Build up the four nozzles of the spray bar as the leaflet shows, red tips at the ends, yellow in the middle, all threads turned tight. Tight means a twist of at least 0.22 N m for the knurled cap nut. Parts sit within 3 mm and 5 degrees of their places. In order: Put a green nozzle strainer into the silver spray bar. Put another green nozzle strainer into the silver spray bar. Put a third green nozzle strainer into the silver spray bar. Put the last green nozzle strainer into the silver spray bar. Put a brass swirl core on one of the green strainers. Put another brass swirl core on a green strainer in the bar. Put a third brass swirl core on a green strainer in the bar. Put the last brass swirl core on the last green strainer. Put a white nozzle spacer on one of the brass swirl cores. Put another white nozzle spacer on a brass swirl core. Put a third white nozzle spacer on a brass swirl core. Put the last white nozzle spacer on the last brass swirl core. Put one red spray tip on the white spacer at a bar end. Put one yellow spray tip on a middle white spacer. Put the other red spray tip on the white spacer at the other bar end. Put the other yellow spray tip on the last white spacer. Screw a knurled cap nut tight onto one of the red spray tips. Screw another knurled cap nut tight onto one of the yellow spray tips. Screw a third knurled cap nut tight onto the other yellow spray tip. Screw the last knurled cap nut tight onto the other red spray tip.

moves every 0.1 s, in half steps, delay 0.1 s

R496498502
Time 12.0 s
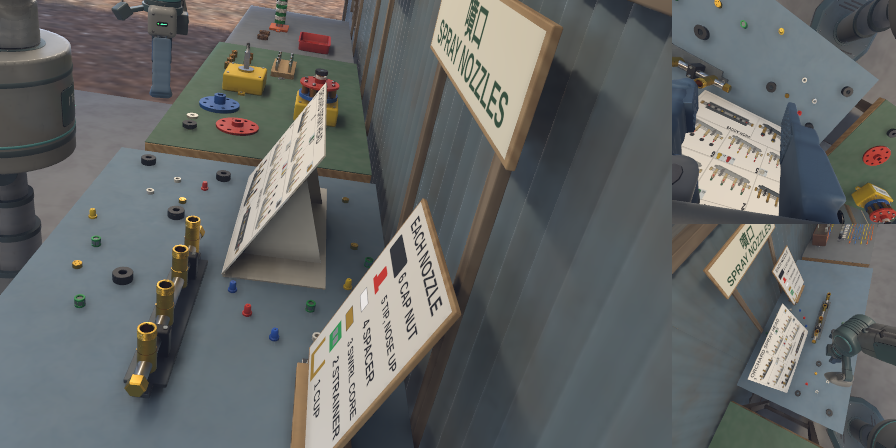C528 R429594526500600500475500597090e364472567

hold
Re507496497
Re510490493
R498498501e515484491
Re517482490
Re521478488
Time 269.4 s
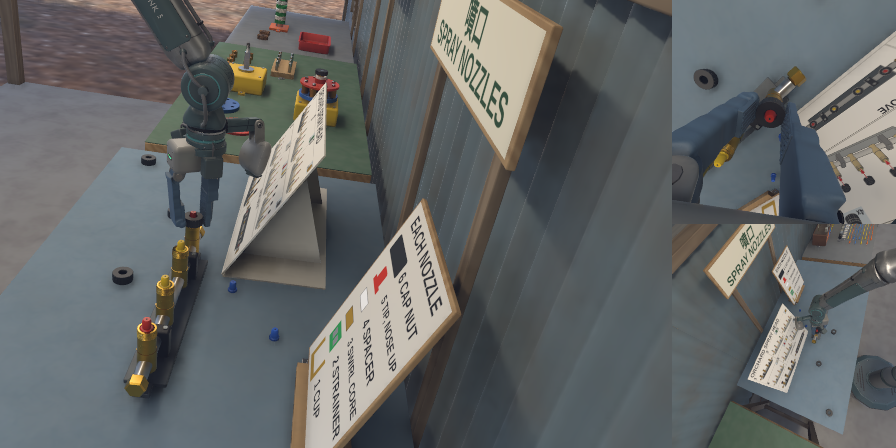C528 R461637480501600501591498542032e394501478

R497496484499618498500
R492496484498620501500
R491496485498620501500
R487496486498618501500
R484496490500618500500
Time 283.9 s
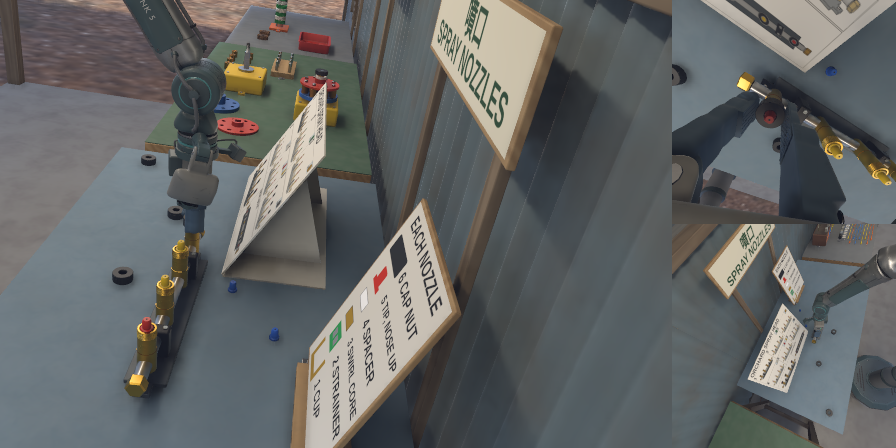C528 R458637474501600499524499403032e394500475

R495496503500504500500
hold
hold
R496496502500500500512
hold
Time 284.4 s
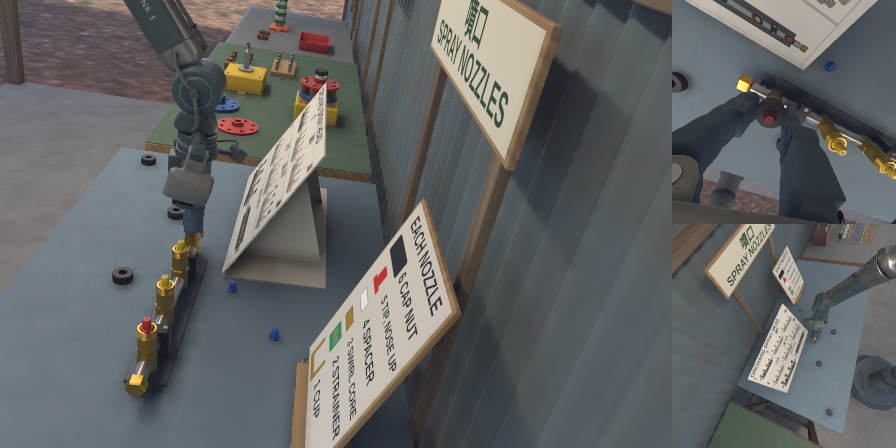C528 R458637474501600499521499402032e394500476

hold
hold
R496498502500498500500
R500498500500488500500
R504498498500472500500
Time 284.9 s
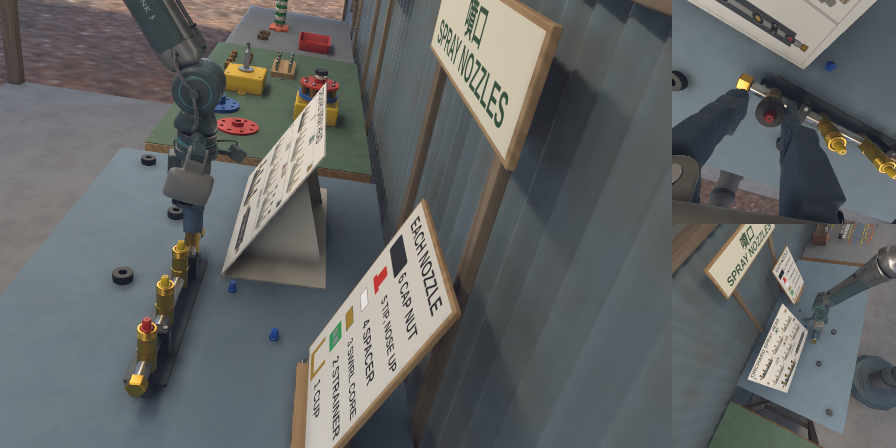C528 R458637474501600499522499402044e394500475

R509496500500442500500
R511496506500416500500
R511496510500402500500
R509498514499398498500
R507496515501398497500
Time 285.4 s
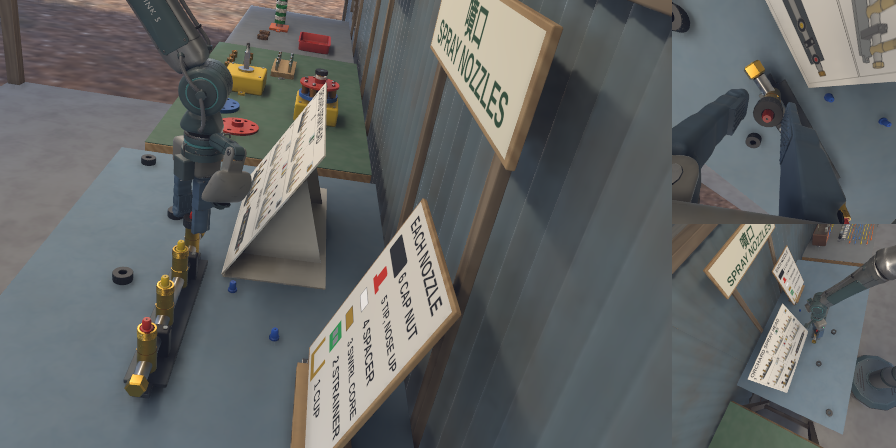C528 R460637475501600499575499434044e395502476

R503498516500398500500
R500496515500400500500
R497498517500404500500
R494496511502426499500
R493498508500454500476
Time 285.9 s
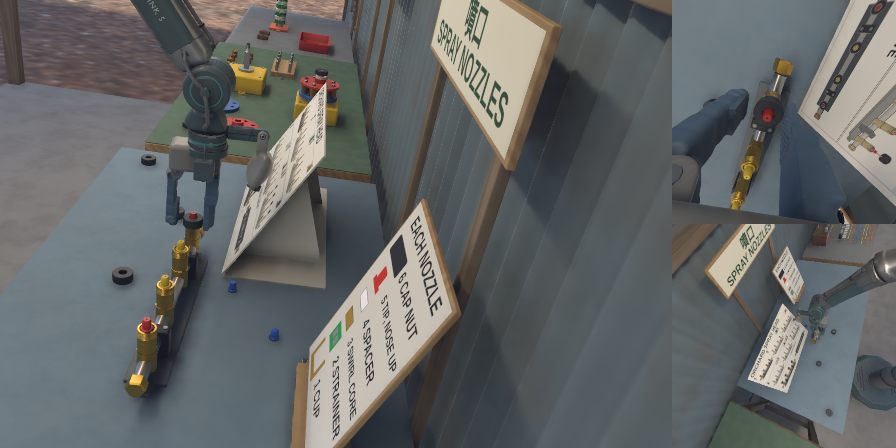C528 R461637479502600500599498515044e395502477

R493498503500480500500
hold
hold
R497496499500504500500
R497496499500522500500
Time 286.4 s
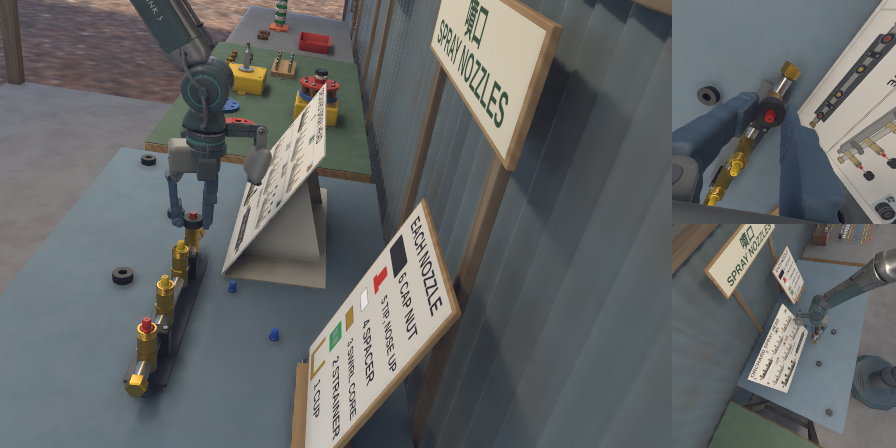C528 R461637479502600501596498529032e395502478

R497496495500548500500
R498496490500580500500
R495496485500606500500
R492496484500618500500
R489496485501618502500
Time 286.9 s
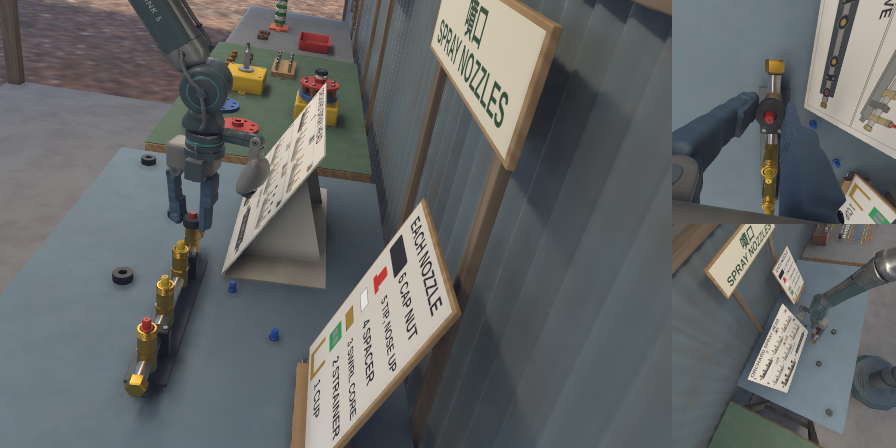C528 R461637477503600500595497470033e395502477

R484496490500620500500
R484494494500616500500
R485494496500596500500
R487494500500572500500
R495494503500540500500
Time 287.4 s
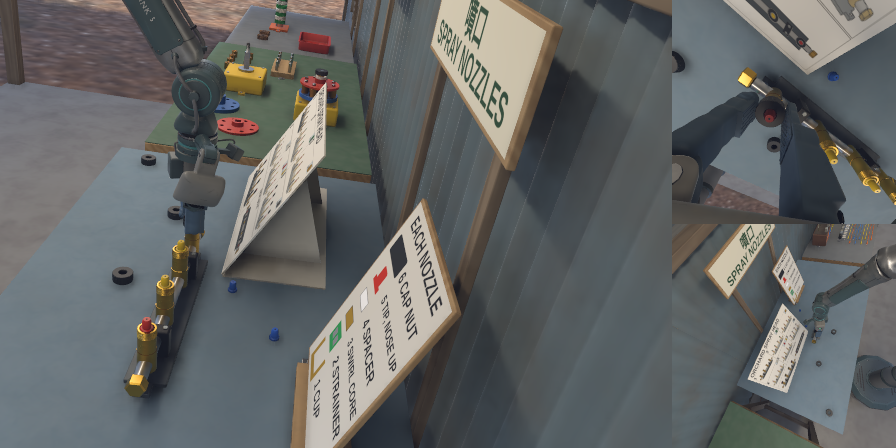C528 R458638474501600499533499406032e394500475

hold
hold
hold
R499494503500502500512
hold
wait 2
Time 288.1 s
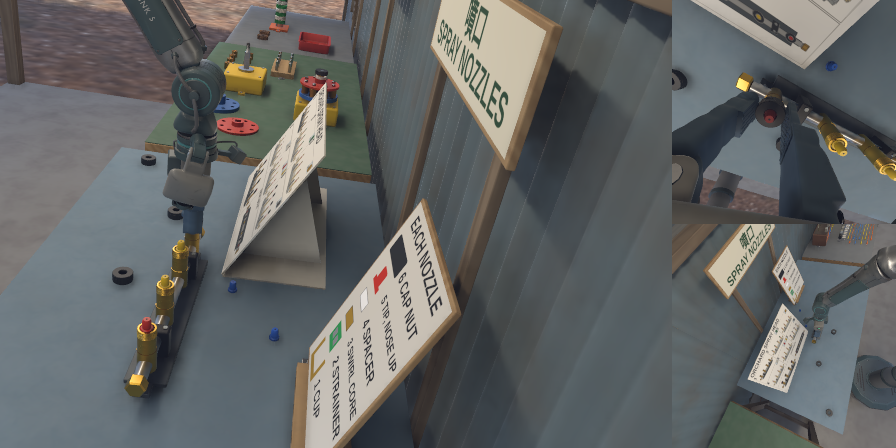C528 R458638474501600499522499402035e394500475

hold
hold
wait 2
R498472501
R495450504500490500500
R487446535500454500500
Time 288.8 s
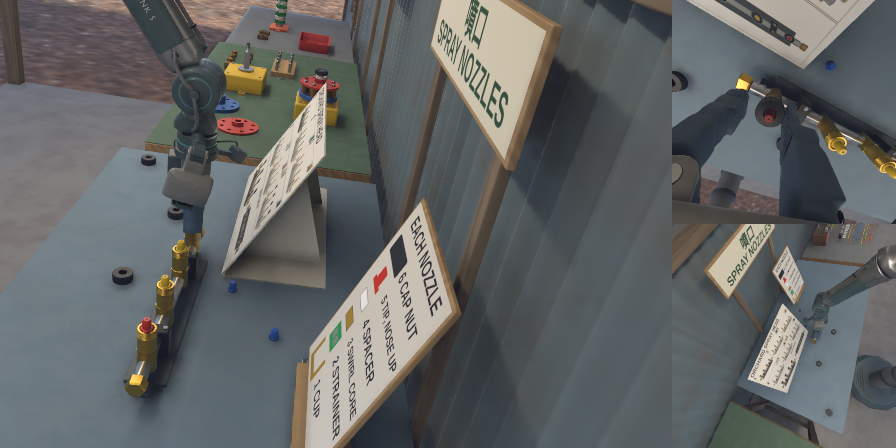C528 R458636474501600499521499402044e394499475

R474464572500418500497
R470482593500398500500
R470498591500394500500
R473506585500392500500
R472510581501392502500
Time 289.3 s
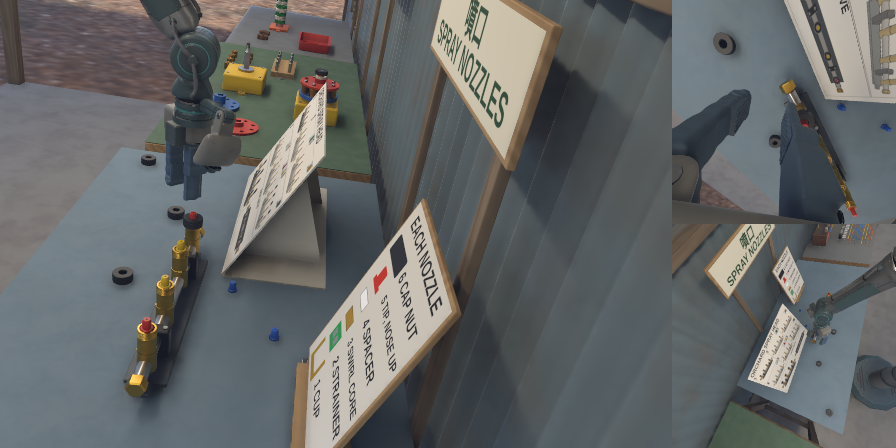C528 R453629490502600499577498436041e389491485

R473512581503392501500
R473518579503392501500
R473524579500392500500
R474532576500392500500
R476546571500394500500
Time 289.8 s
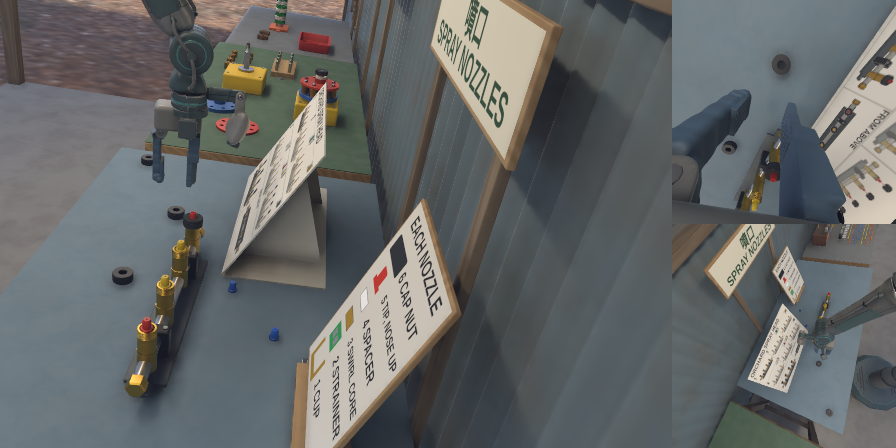C528 R446633511501600500596499526041e388493497

R479560560500398500500
R486562542502418499500
R492554521503440501500
R495530504503468501500
hold
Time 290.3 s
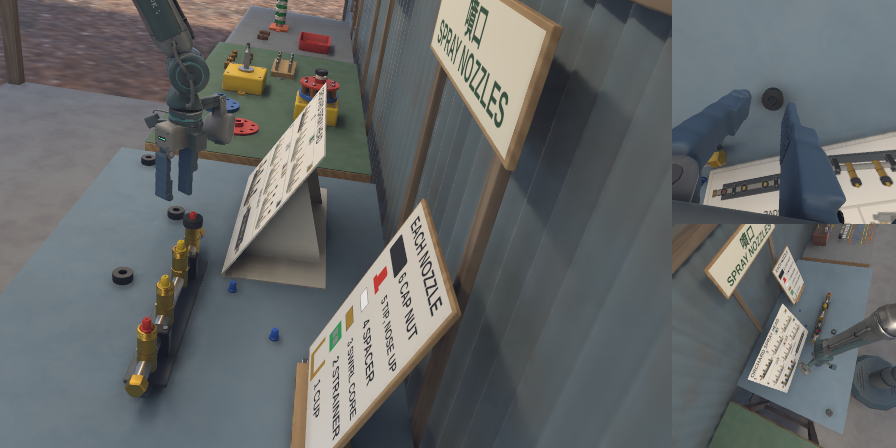C528 R442648524501600500549500587041e390504507

R497496499
hold
R497500499
R499512498
R499524498
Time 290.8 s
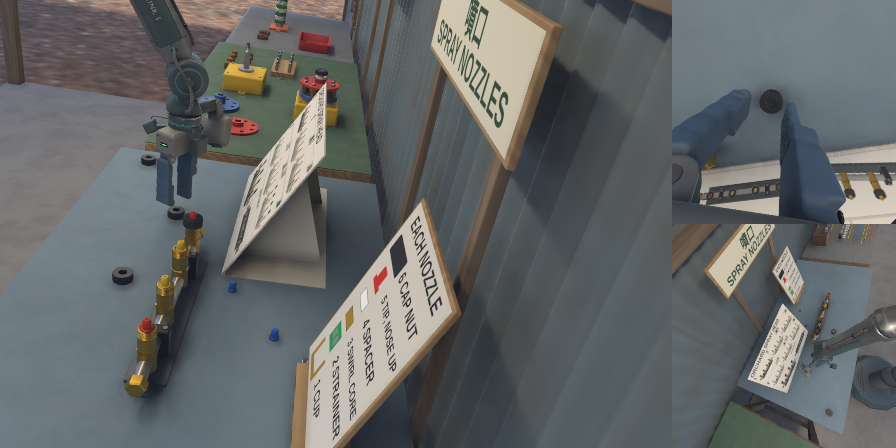C528 R442649524500600501545499589041e390505507

R499530498
R500526500499500498500
R497520499
R497514499
R497510499
